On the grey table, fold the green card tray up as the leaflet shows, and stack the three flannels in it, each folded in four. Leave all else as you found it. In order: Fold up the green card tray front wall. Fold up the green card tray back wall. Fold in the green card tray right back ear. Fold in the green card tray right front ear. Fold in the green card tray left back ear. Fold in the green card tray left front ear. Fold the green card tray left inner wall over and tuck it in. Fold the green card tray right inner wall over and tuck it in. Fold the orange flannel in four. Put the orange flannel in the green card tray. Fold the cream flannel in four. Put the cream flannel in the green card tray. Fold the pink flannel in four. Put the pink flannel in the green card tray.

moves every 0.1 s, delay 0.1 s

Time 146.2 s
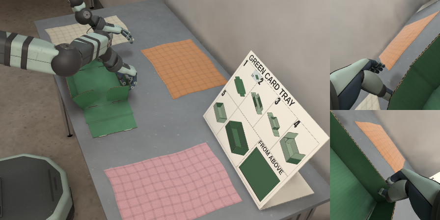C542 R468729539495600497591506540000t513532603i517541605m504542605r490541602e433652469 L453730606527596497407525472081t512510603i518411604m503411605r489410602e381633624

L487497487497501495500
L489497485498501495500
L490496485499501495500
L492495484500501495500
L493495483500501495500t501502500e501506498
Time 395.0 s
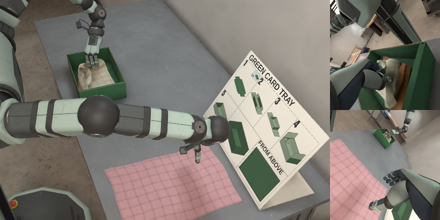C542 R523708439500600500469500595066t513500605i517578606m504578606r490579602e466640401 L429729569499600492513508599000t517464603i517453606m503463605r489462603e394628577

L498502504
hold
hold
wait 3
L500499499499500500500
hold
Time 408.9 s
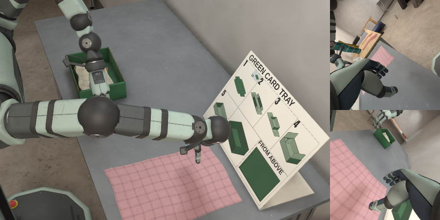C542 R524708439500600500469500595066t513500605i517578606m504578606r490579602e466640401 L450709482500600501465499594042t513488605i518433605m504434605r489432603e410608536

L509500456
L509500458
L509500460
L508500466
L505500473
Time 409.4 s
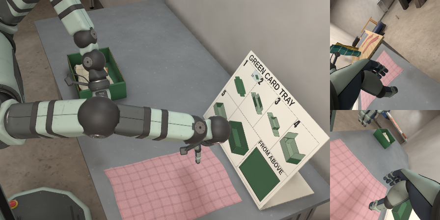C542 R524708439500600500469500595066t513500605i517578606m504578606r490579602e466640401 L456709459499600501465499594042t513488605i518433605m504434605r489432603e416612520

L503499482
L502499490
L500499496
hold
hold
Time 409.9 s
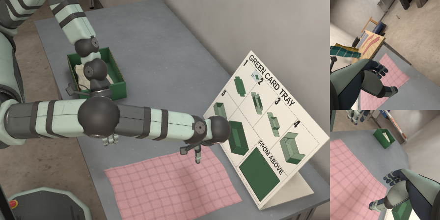C542 R524708439500600500469500595066t513500605i517578606m504578606r490579602e466640401 L458709452499600501465499594042t513488605i518433605m504434605r489432603e418614516

hold
hold
hold
L499499502
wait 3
R498499501
R497499502 B500499500
R497499503 B501497500
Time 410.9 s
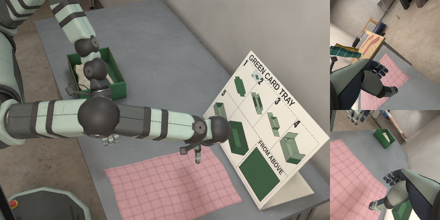C542 R523708439500600500469500595066t513500605i517578606m504578606r490579602e466640401 L458709452500600501465499594042t513488605i518433605m504434605r489432603e418613517

R496499504 B501495500
R496499505 L499500500 B501494500
R495499506 B502493500
R493498508 B502492500
R493499510 B502490500
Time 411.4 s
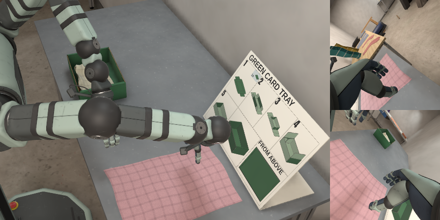C542 R523708439500600500469500595066t513500605i517578606m504578606r490579602e467638399 L460709450500600501465499594042t513488605i518433605m504434605r489432603e420614514

R493499510 B502489500
R492499511 B503488500
R491499512 B503487500
R491499513 B504486500
R490499513 B504485500
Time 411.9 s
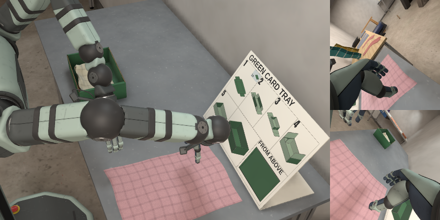C542 R523708439500600500469500595066t513500605i517578606m504578606r490579602e470635394 L463709444500600501465499594042t513488605i518433605m504434605r489432603e423614508

R490499514 B504484500
R490499514 B503484500
R490499514 B503484500
R489499515 B504484500
R489498516 B504483500
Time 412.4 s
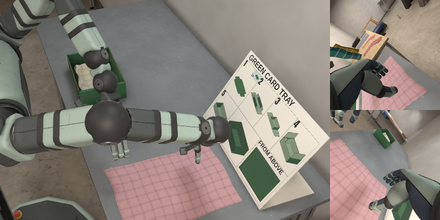C542 R523708439500600500469500595066t513500605i517578606m504578606r490579602e473632389 L467709437500600501465499594042t513488605i518433605m504434605r489432603e428614500

R491499515 B504483500
R490499514 B504483500
R490499514 B504484500
R490499515 B503485500
R490499514 B503485500
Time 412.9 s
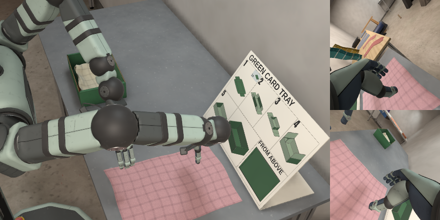C542 R524708439500600500469500595066t513500605i517578606m504578606r490579602e477630384 L472709429499600501465499594042t513488605i518433605m504434605r489432603e432614493

R490499513e501501502 B503486500
R492499511 B503487500
R492500511 B503487500
R492499511 B503488500
R493499509 B503490500
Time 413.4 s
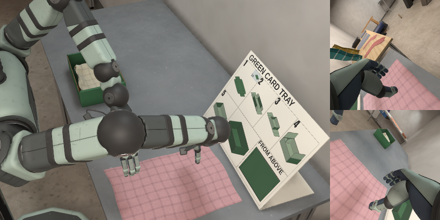C542 R523708439500600500469500595066t513500605i517578606m504578606r490579602e481629379 L476709423500600501465499594042t513488605i518433605m504434605r489432603e436614487

R494499508 B502491500
R494498508 B502492500
R495499506 B502494500
R496499505 B501495500
R497500504 B500496500
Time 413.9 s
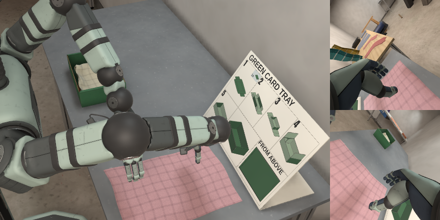C542 R524708438500600500469500595066t513500605i517578606m504578606r490579602e483629377 L478709420500600501465499594042t513488605i518433605m504434605r489432603e438614484

R497499502
hold
hold
hold
hold
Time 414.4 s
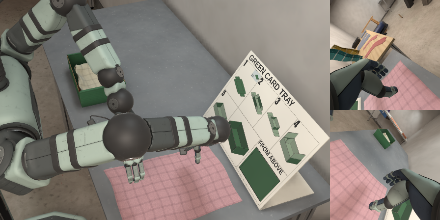C542 R523708438500600500469500595066t513500605i517578606m504578606r490579602e483628376 L479709419500600501465499594042t513488605i518433605m504434605r489432603e438614483

hold
R501500501m500499500r500498500 L498501500
R503502502t500504500i500497500m500496500r500495500 L498504501
R508504503t500507500i500493500m500492500r500492500 L498508501
R513507504500499500500t500510500i500490500m500490500r500495500 L498512501
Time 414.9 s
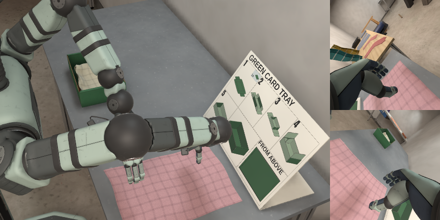C542 R526709439500600500469500595059t513503605i517575606m504574606r490574602e484630378 L478711419500600501465499594042t513488605i518433605m504434605r489432603e439614482

R517511504t500509500i500495500m500495500r500495500 L498517500e512513502
R521515505t500503500i500496500m500496500r500495500 L498521501e516518506
R522519506500499499500t500503500i500497500 L498523501e516520505
R521522506500498499500t500505499m500497499 L498525500e515522504
R517525504t500500499i500499500m500499500 L497525500e516524505
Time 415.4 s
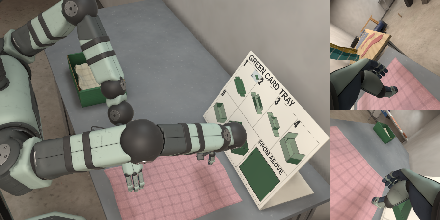C542 R537718441500600500467500594043t513512605i517567606m504567605r490568602e490643385 L478723419499600501465499594042t513488605i518433605m504434605r489432603e446623484

R513527503500499500500t500502500i500498500m500499500 L497525500e514523503
R508529502t500499500i500500499m499500500 L498524501e514525504
R503528502500499499500 L499523500e513525506
R500523501 L499518501e510520504
R498518501 L499514501e506514501
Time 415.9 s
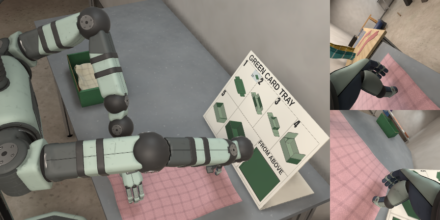C542 R542733442500600500465500594042t513512604i517567605m503566605r490567602e493657391 L478735419499600501465499594042t513488605i518433605m504434605r489432603e453635486

R498512500m501500500 L498509500e505512502
R498507500 L499506500e504510504
Ri500500501
L499500501
hold
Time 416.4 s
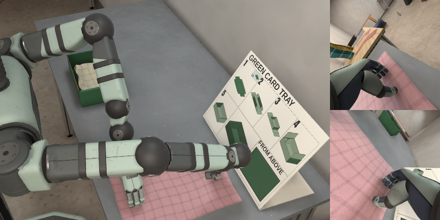C542 R542737442500600500465500594042t513512604i517567606m504566605r490567602e493660391 L478738419499600501465499594042t513488605i518433605m504434605r489432603e454638487

R498499500
hold
R498501500 L499501500
R498503500 L499503501
R498504500 L499504501
R498503501 L499504500
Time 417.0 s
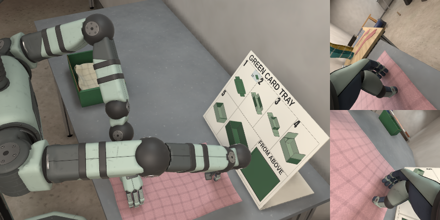C542 R542738442500600500465500594042t513512604i517567606m504566605r490567602e493661391 L478740419500600501465499594042t513488605i518433605m504434605r489432603e454639487

R498503501 L499504500
R498505500
Lm499498500
L499504501t500499500
Ri501501500m499501500
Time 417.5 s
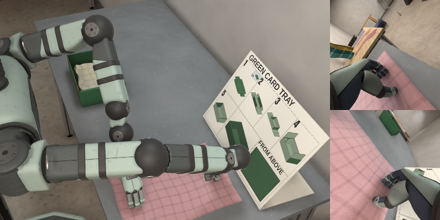C542 R542738442501600501465500594042t513512604i517566605m504566605r490567602e493662392 L478740419500600500465500594043t512489605i517434605m503433605r489432603e455639487

Li500498500
hold
Rt499500501 Lt501498500m500499501
Rm500501501
hold
Rt499502500i500499500m500499500r500498500 Li500501500m500501500r500502500
Rt500505500i500495500m500495500r500495500 Lt500495500i500505500m500505500r500505500
Lr500505500
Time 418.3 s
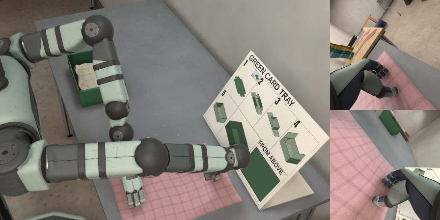C542 R542738442501600500465500594041t513512605i518566605m503566605r490566602e493662392 L478740419500600500465500594042t512489605i517434605m503434605r489433603e455639487

R498504500499500500500i500495500m500495500r500495500 Li500505500m500505500r500506500
Rt500505499i500495500m500495500r500495500 Lt500495500i500505500m500505500r500506500
R498505499499500501500t500505499i500495500m500495500r500495500 Lm500505500r500506500
Rt500505500i500495500m500495500r500495500 Lt500495500i500504500m500505500r500506500
R499504498t499504500i500496500m500495500r500495500 L498503501t500495500i500504500m500505500r500506500
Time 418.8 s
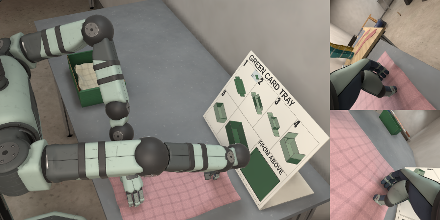C542 R542738443501600500465501594028t513518604i518559605m503558605r490558602e493662392 L478740419500600501465499594032t512486605i517441605m503441605r490442603e455639487

R499504498t499504500i500496500m500495500r500495500 Lt500494500i500504500m500505500r500506500
Rt499505500i500496500m500495500r500495500 Lt501494500i500504500m500505500r500506500
R498505499i500496500m500495500r500495500 L499504501t501493499i500504500m500505500r500506499
Rt500505500i500496500m500495500r500495500 Lt501493499i500504500m500505500r500506499
Rt500505500i500496500m500495500r500495500 Lt501493499i500504500m500505500r500506500
